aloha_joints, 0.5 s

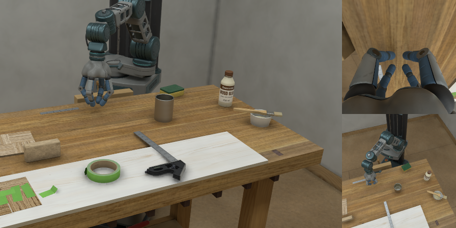R joints -80 87 29 79 -7 63 -1, 570 124 952, 15 4 -99, 99 0 15, 33, tips 0 -26 157, 26 0 157, 0 26 157, -27 0 157. Torso joints 543. Camera 2075 780 1631, -89 -21 -40, -26 96 7
[-1.389, 1.519, 0.511, 1.378, -0.123, 1.102, -0.017, 0.21, 0.000, -0.026, 0.157, 0.026, 0.000, 0.157, 0.000, 0.026, 0.157, -0.027, 0.000, 0.157, 0.543]

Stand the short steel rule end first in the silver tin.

[-1.296, 1.589, 0.491, 1.401, -0.134, 1.100, -0.171, 0.21, 0.000, -0.026, 0.157, 0.026, 0.000, 0.157, 0.000, 0.026, 0.157, -0.027, 0.000, 0.157, 0.543]
